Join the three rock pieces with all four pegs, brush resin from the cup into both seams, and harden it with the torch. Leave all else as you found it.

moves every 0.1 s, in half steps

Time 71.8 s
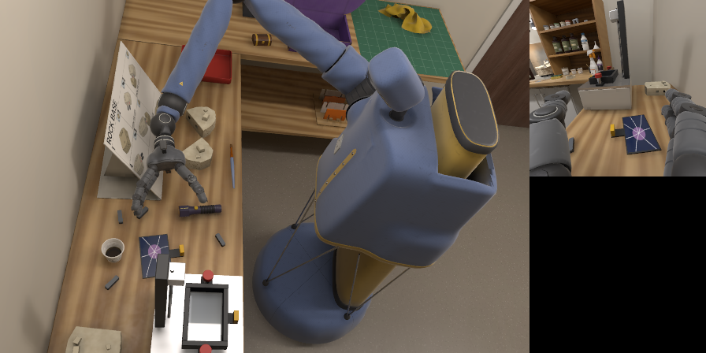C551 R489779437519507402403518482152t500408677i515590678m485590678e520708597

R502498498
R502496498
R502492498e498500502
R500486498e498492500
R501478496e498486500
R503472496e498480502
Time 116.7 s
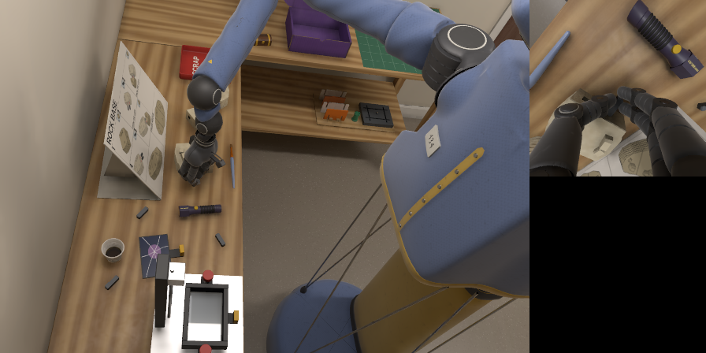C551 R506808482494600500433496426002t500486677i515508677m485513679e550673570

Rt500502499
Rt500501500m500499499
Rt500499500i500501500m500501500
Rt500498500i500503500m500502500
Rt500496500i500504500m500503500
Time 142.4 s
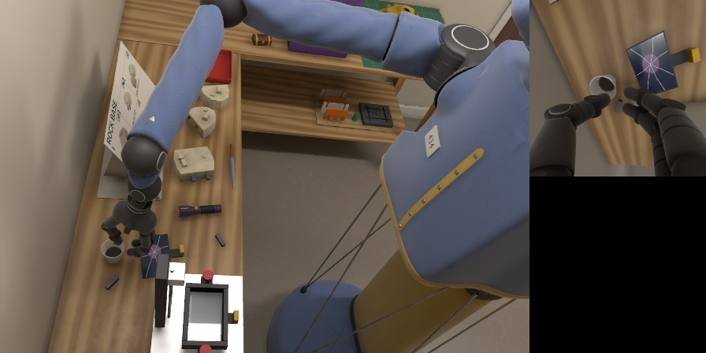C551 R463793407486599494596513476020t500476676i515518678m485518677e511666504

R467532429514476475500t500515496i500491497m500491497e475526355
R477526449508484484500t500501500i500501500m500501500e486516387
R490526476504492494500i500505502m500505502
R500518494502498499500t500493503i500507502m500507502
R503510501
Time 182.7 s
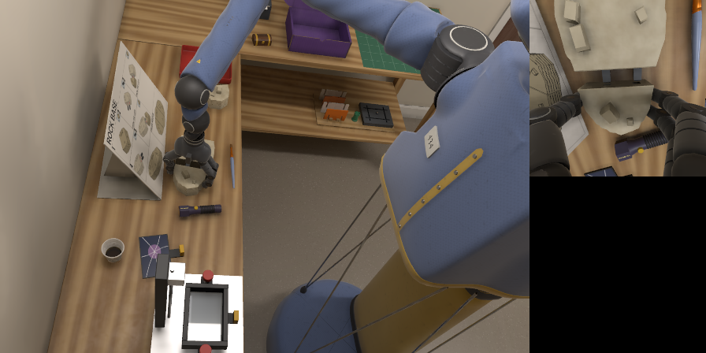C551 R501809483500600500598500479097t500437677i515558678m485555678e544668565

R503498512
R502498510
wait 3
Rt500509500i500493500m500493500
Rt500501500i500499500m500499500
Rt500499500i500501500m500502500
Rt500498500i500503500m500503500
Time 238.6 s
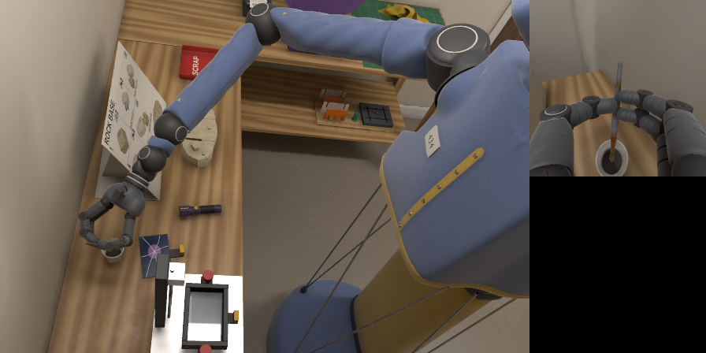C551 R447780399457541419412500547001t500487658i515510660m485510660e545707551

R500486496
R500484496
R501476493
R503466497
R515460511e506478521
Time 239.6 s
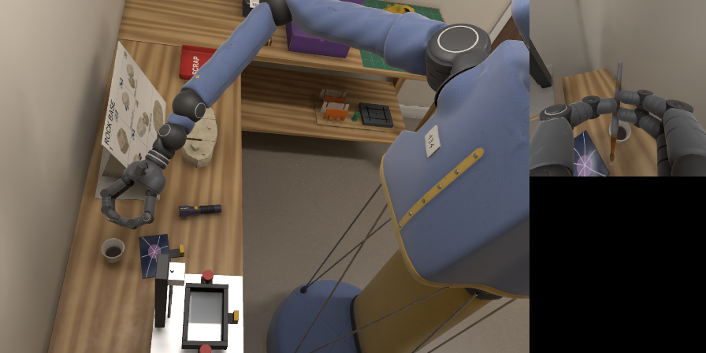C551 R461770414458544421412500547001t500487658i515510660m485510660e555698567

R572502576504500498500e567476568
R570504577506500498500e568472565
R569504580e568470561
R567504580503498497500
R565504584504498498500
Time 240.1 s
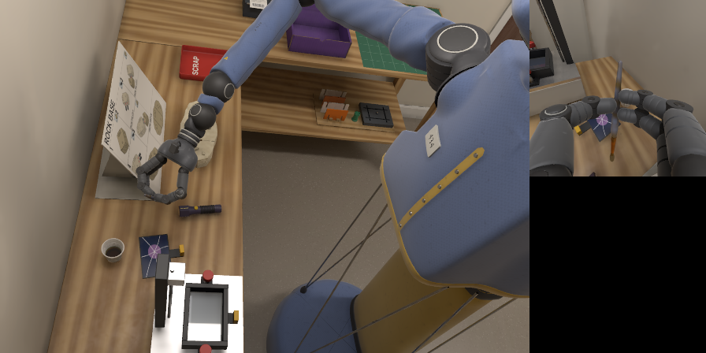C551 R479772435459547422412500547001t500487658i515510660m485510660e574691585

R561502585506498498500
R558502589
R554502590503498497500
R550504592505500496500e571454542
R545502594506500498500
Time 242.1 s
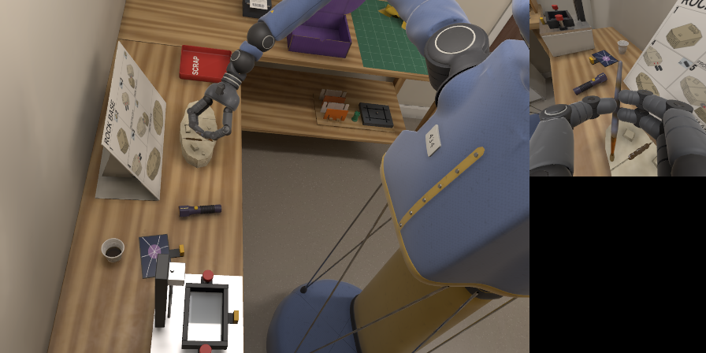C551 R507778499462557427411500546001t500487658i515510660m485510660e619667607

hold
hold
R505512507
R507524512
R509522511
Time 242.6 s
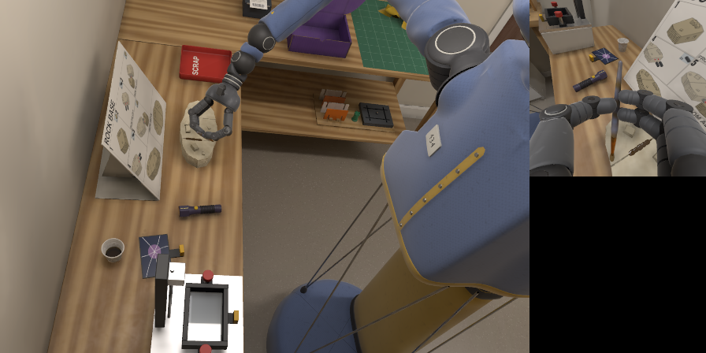C551 R508781501462557427411500546001t500487658i515510660m485510660e619667607

R507514506
R499506503
R491502499
R486500497
R484498498
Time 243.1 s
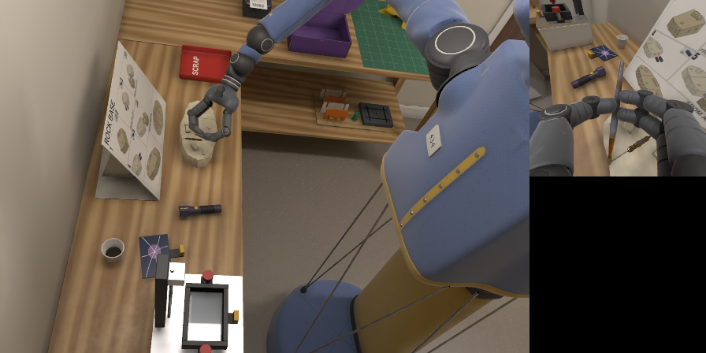C551 R506783502462557427412500547001t500487658i515511661m485510660e618668607

R486496497m500488494
R488496496
R488498496
R486498497
R486498497
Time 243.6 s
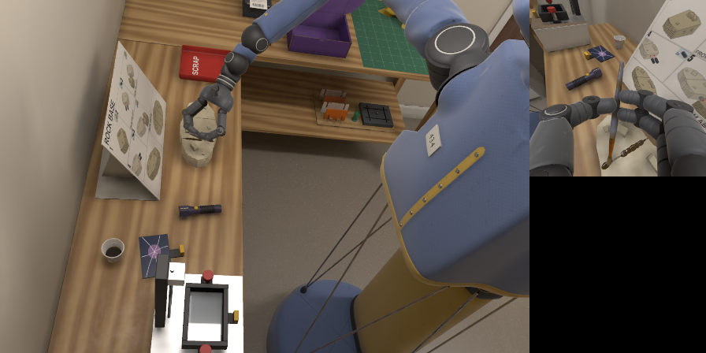C551 R502783502462557427411501547001t500487658i515511661m485510660e616670606

R486496497
R486496497e483498496
R487498495e483500496
R487498495e490504497
R490498496
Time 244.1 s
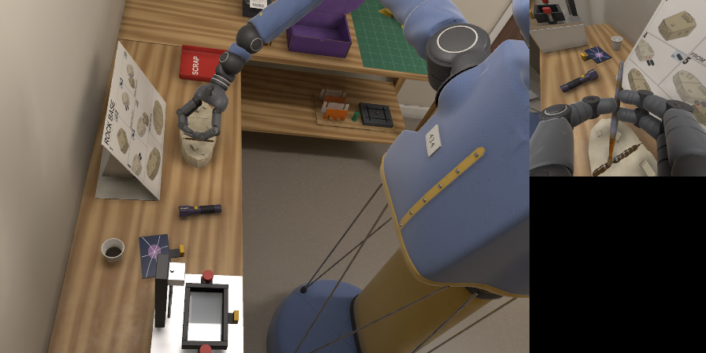C551 R498783501462557427411500547001t500487658i515511660m485510660e612670605

R487486495
R482478488
R465480488
R449490493
R456500498
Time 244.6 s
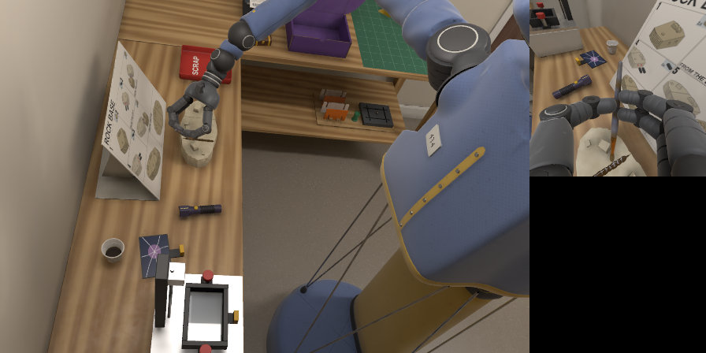C551 R490780500462557427411500546001t500487659i515510660m485510660e607672604

R471508503
R489510505
R500508504
R500504504
R494502500
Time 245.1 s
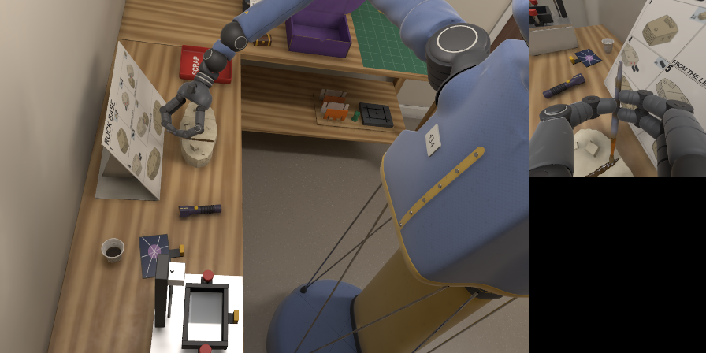C551 R486783501462557427411500546001t500487658i515511660m485510660e604674603

R490500497
R490500497
R490498497499500503500
R492496497
R499484492
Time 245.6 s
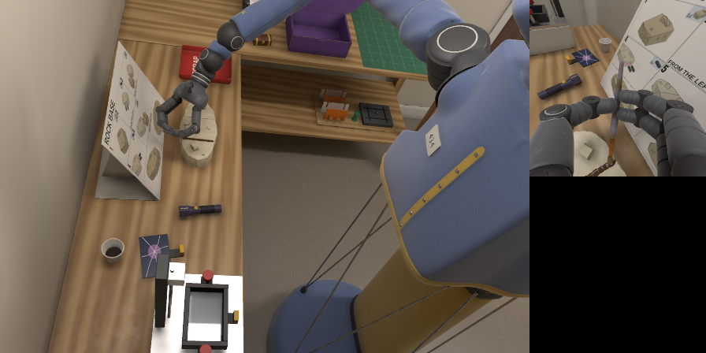C551 R483783501462557427412500547001t500487658i515511660m485510660e602675602

R508474488
R528472495
R545476505
R546480507
R534486503
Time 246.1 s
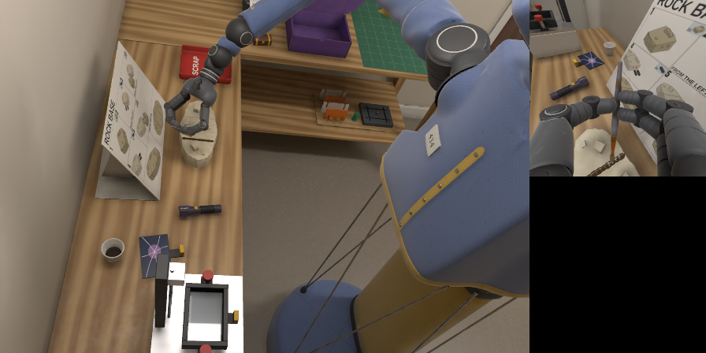C551 R490777501461557427412499547001t500487659i515510660m485510660e609671605

R517494500
hold
hold
hold
hold
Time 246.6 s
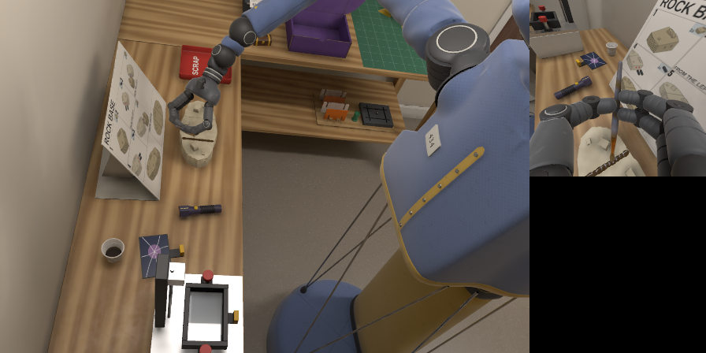C551 R492777501461556427411500546001t500487659i515510660m485510660e611670605

hold
R504496498
hold
R502496499
hold
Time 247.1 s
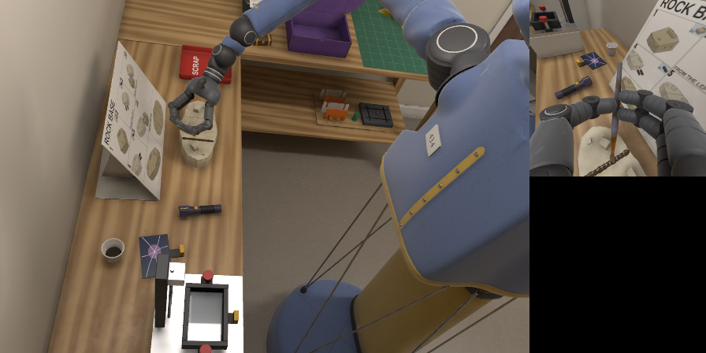C551 R492777501461556427411500546001t500487659i515510660m485510660e611670605

hold
hold
R500480489
R492462475
R478460446498500501500
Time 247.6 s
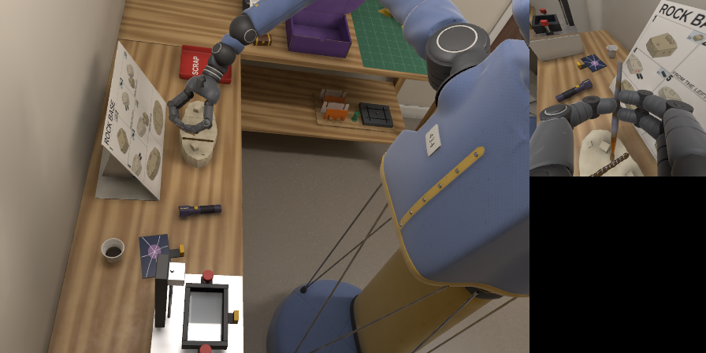C551 R491773499461556427411500546001t500487659i515510660m485510660e611670605

R467466420496500502500e453514485
R461470406496500502500
R459468404497500503500
R462474403495500504500
R462476401
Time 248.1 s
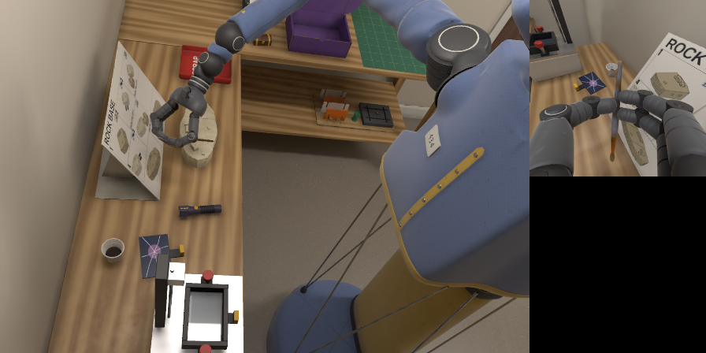C551 R480766476461553425411500546001t500487659i515510660m485510660e596675599

R462484401496500502500e432528465
R459488400494500502500e430530462
R457494401495502504500e431534457
R460496402495502504500e431536453
R460496402e432534450
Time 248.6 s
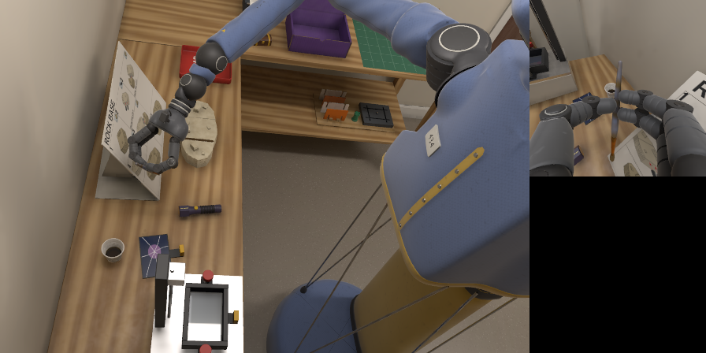C551 R469764449460549423411500546001t500487659i515510660m485510660e576684588

R460498402497500503500e432536446
R461500399495500504500e433536443
R462504401494502502500e436538440
R460510402496502502500e439540436
R461514404497500503500e442540433
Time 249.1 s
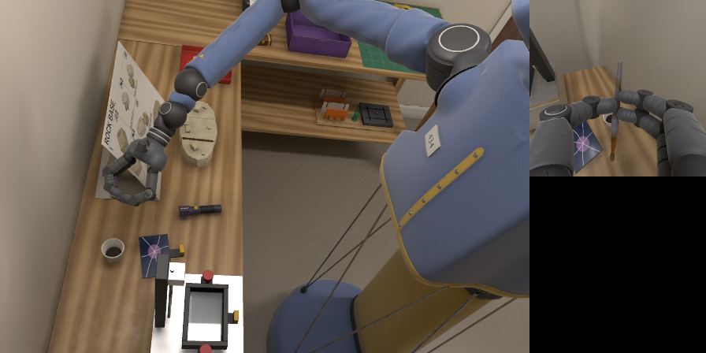C551 R457765423459545421411500546001t500487659i515510660m485510660e558693572

R462516403495500504500e443540428
R463516405e449542428
R468524416496502502500e457542431
R475534433497502503500e467538440
R489550468e485534463
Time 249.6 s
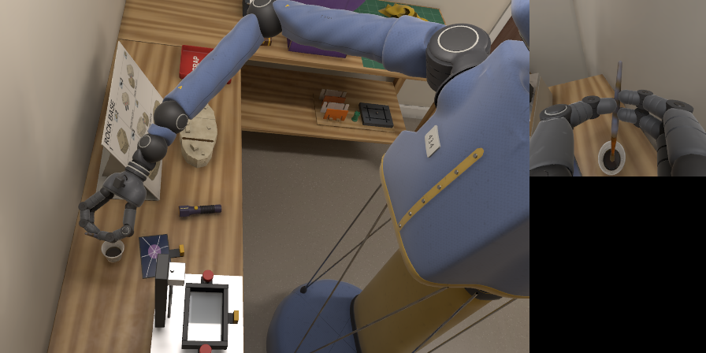C551 R447772399458541419411500546001t500487659i515510660m485510660e545704553

R503560497e501532482
R509558511
R509550511
R507542508
R504530505
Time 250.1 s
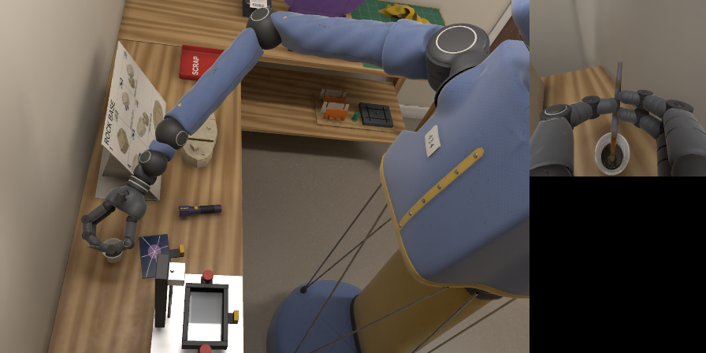C551 R447787400457541419411500547001t500487659i515510660m485510660e546711550

R504514500
hold
R501482497
R498468494e492484501
R500468494
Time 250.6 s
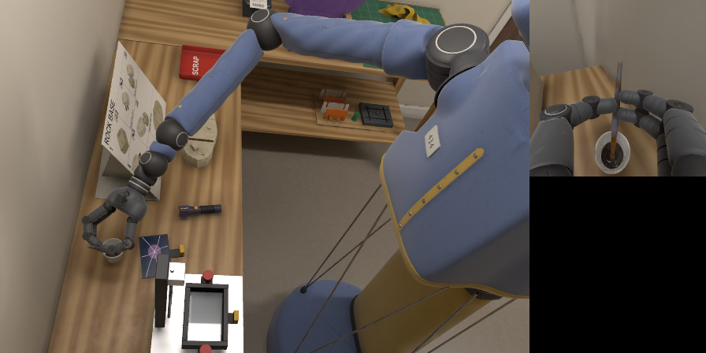C551 R447786400457541419412500547001t500487659i515510660m485510660e546711551

R500478494
R500486496
R500484496
R500486496
R500486496
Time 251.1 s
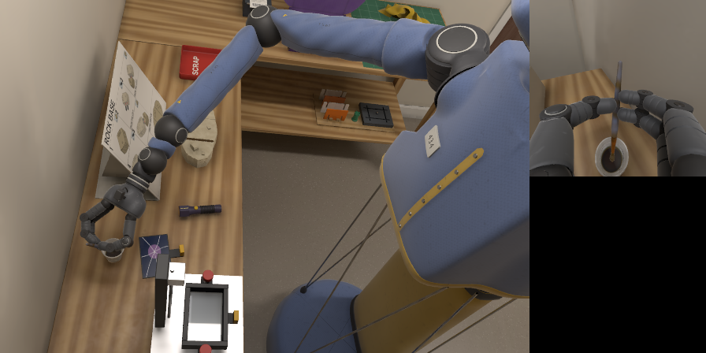C551 R447782400457541419412500547001t500487659i515510660m485510660e546709551

R502486495
R503486497
R503486497
R500486496
R500486496
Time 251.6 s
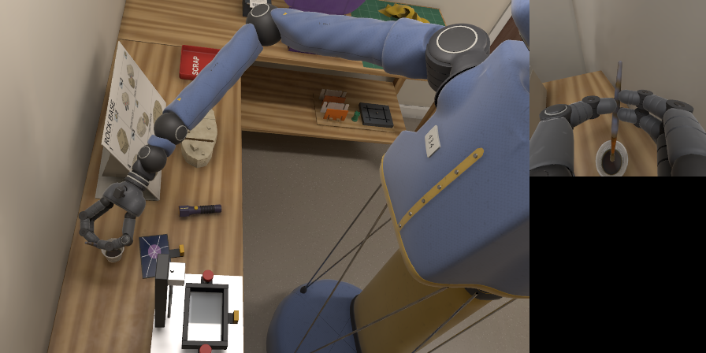C551 R446779399457541419412500547001t500487659i515510660m485510660e545708551

R500484496
R500472494e494486500
R503460497e494478507
R516460519502500499500e509474527
R535470548e529476549
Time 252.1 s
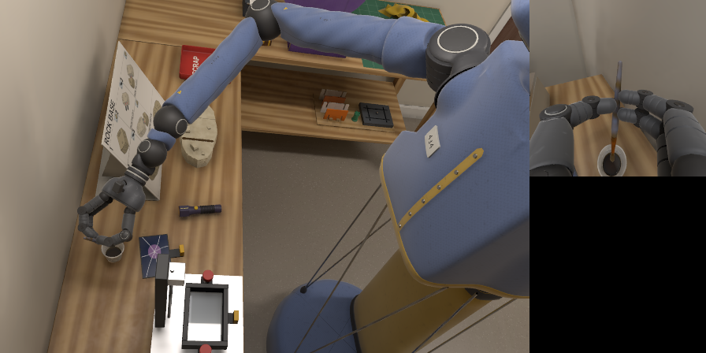C551 R447772400457542420412500547001t500487659i515510660m485510660e545703554

R547484574502500499500e546476565
R557496587503498497500e557478570
R561500590503498497500e561476570
R560502588504498498500e565474569
R558504589504500498500e566472566
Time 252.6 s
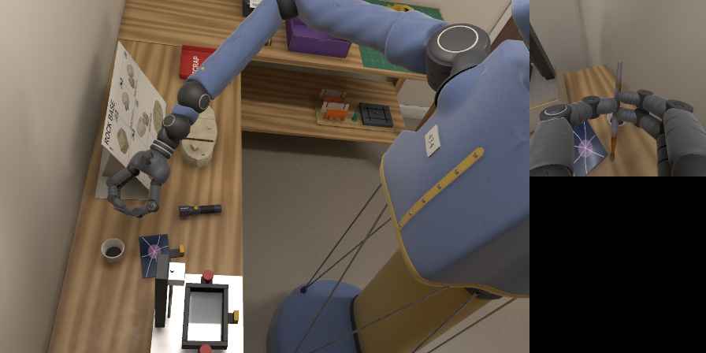C551 R462771423458544421412500547001t500487659i515510660m485510660e561696573

R556502589504500498500e567468563
R555502592503498497500
R552502595503498497500
R550504596504498498500
R548502595504500498500
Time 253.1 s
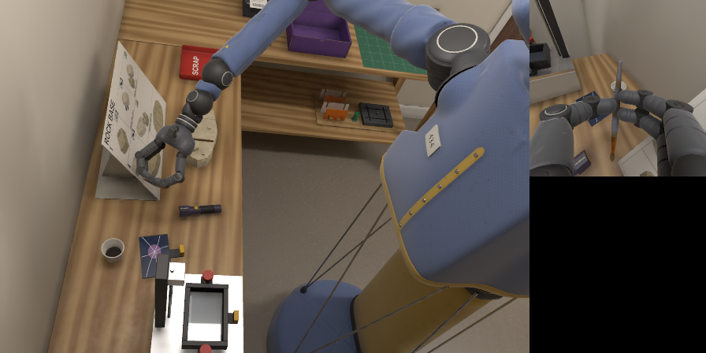C551 R475772446459547422412500547001t500487659i515510660m485510660e580688589

R542502597506500498500e566458544
R539502601
R536502600503498497500
R533502601503498497500
R527502603504500498500
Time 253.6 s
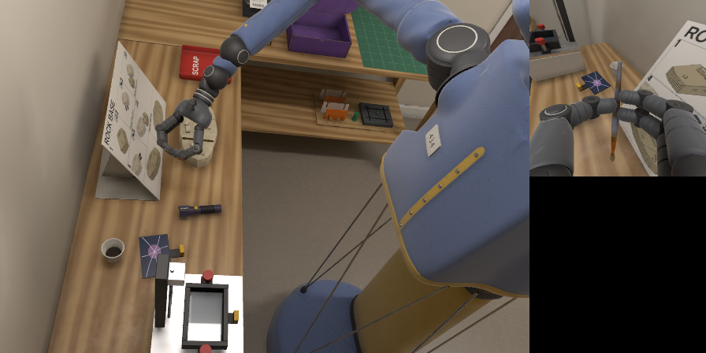C551 R486773473460551424412500547001t500487659i515510660m485510660e599677600

R523502605506500498500
R519502605
R517502605504498498500
R515502604504500498500t500518486i500484490m500487493
R512502603506500498500
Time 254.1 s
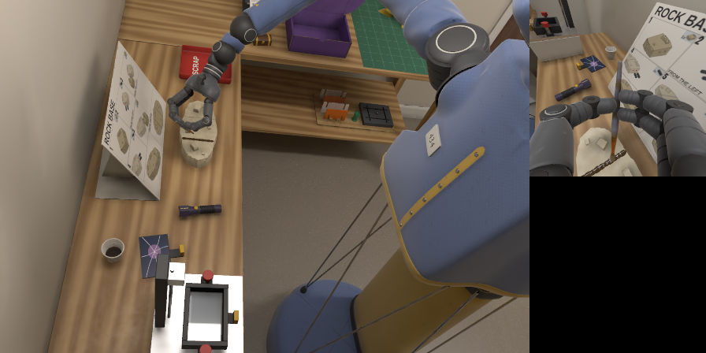C551 R491775506461554426412500547001t500487659i515510660m485510660e613669606

R512502592
R510502578503500497500
R508510551
R505514524
R502510506
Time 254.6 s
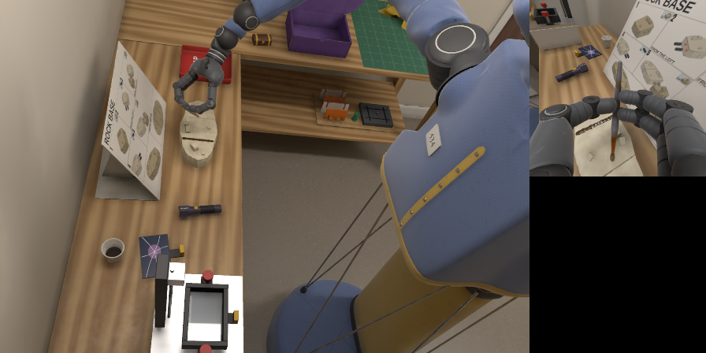C551 R493777524462556427411500547001t500487658i515510660m485510660e619666607

R502502499
hold
hold
R507510506
R512522513501500502500
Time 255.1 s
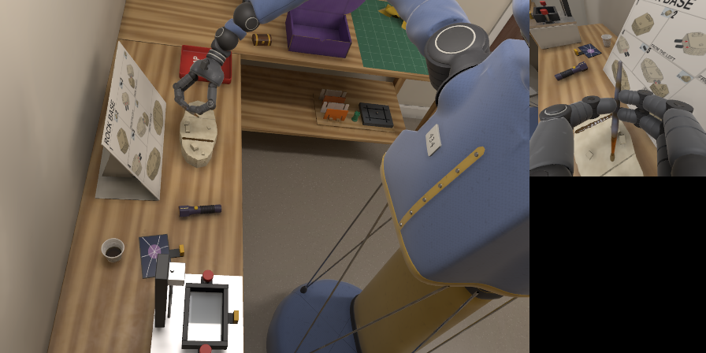C551 R494779524462557427412500547001t500487658i515510660m485510660e619667607

R509522511
R506514508
R505506502
hold
hold
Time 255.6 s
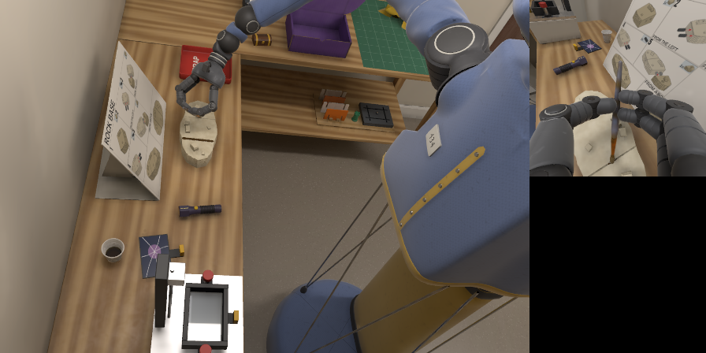C551 R495783527461557427411499547001t500487658i515510660m485511660e618667607

hold
R495500498e486500497
R490500497
R486498497
R486498497
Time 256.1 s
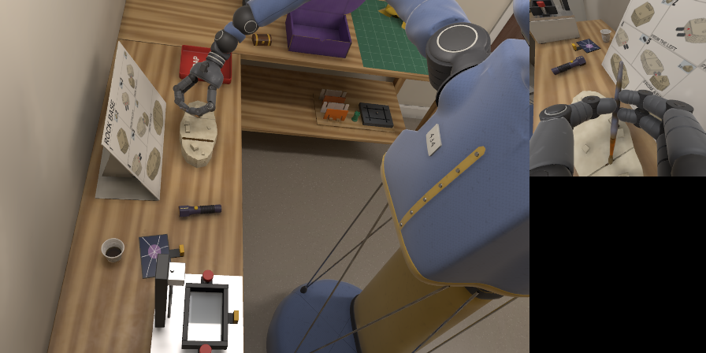C551 R493783527462557427412500547001t500487658i515511660m485510660e616667607

R486496497
R486496497
R486496497
R486496497
R486496497
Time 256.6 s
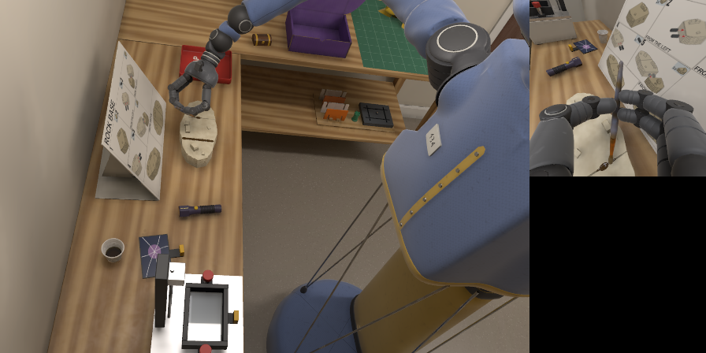C551 R489783527462557427412500547001t500487658i515511660m485510660e614669606

R486498497
R488498496
R488496496
R486496497
R486498497
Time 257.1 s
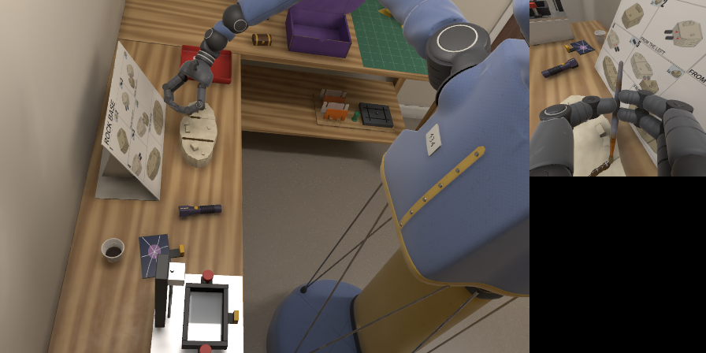C551 R484783526462557427412500547001t500487658i515511660m485510660e611670605

R488498496
R488494496
R490478491
R494462481
R499448455
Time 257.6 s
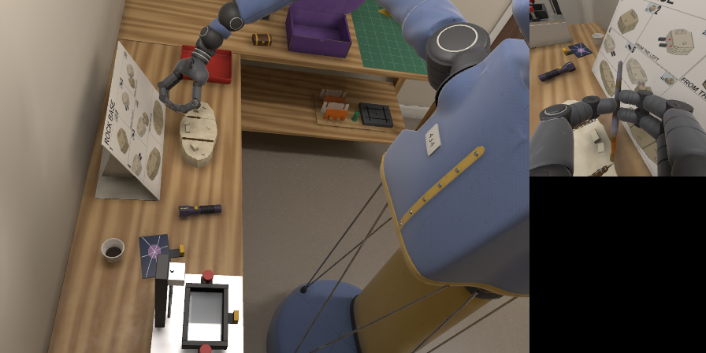C551 R481779525461557427412500547001t500487658i515510660m485510660e610670605

R499442429496500502500
R500440411
R500444405497500503500
R500444400495498504500
R500446400e475502493
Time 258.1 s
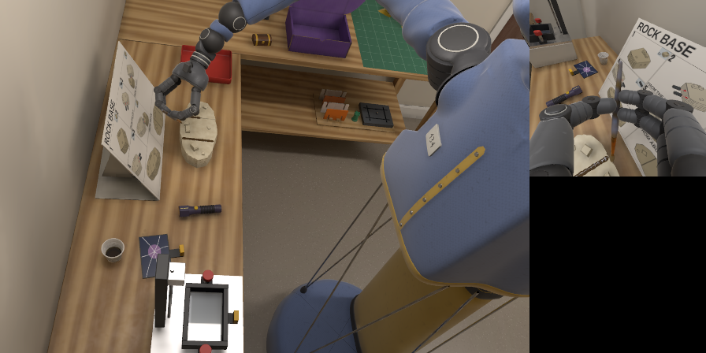C551 R481765502461554426411499546001t500487658i515510660m485510660e608670604

R498452399496500502500e468506489
R494460395494500502500e462514485
R490474392494500502500e451518481
R485484389
R481492389496500502500
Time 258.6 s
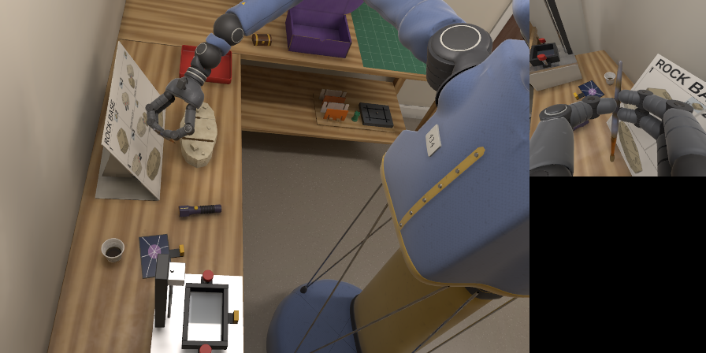C551 R478756474460551424411500546001t500487658i515510660m485510660e596673600

R479496390495500504500
R475498391
R469498394496500502500e425532455
R463500394494500502500
R461504395
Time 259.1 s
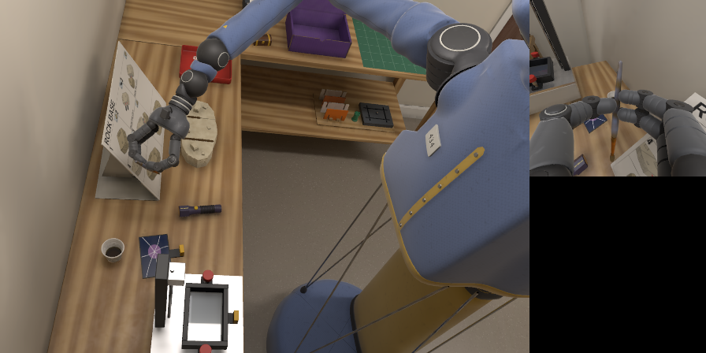C551 R469756445460547422411500546001t500487658i515510660m485510660e576683588

R461514399497502503500
R457520401497502503500e431544437
R456526403497500503500e429538432
R454528404497500503500
R455530406496502502500
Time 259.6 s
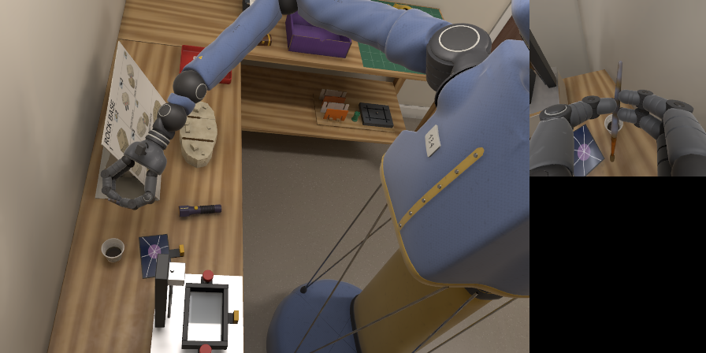C551 R457763418459544420411500546001t500487658i515510660m485510660e556694570

R455532406496502502500e443544424
R456534414497502503500
R463540426
R482554462
R500562496e501534480
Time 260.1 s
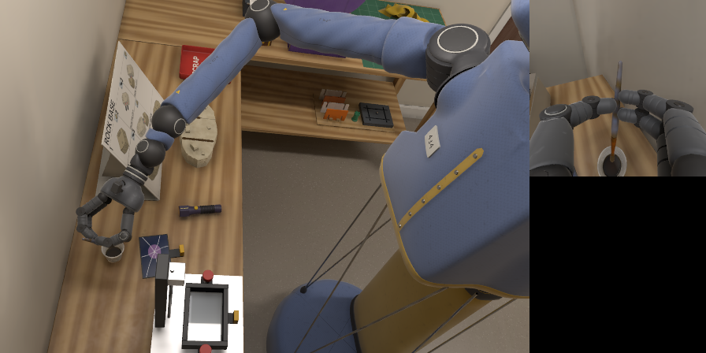C551 R446774398458542419411500546001t500487658i515510660m485510660e544706552

R508562514e510530494
R509556511e510528494
R507544508e508524493
R504532505e504516494
R503516503e503510497
